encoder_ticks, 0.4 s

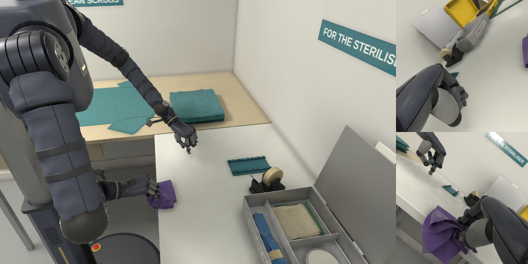R joints 8 33 -100 94 -71 -83 118, 267 -92 885, 57 6 -82, 82 9 57, 1, tips 15 34 125, 22 51 126, 3 50 126, -13 47 122, -28 49 109. L joints 36 43 -88 89 -33 -1 81, 445 79 909, 19 -29 -94, -52 78 -34, 0, tips 21 -45 81, 17 -48 125, 6 -44 74, -10 -40 67, -22 -39 60. Torso joints 941. Base. Camera 236 -794 1611, 23 80 -56, 96 -28 -1
2137,2418,907,3118,1240,1109,3395,1,15,34,125,22,51,126,3,50,126,-13,47,122,-28,49,109,2460,2533,1049,3056,1672,2032,2965,0,21,-45,81,17,-48,125,6,-44,74,-10,-40,67,-22,-39,60,941,0,0,2048

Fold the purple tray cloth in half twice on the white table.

2131,2410,909,3105,1237,1101,3400,0,16,47,121,21,43,123,4,45,124,-13,47,122,-28,50,109,2460,2533,1049,3055,1672,2033,2965,0,21,-45,81,17,-48,125,6,-44,75,-10,-40,67,-22,-39,60,941,0,0,2048
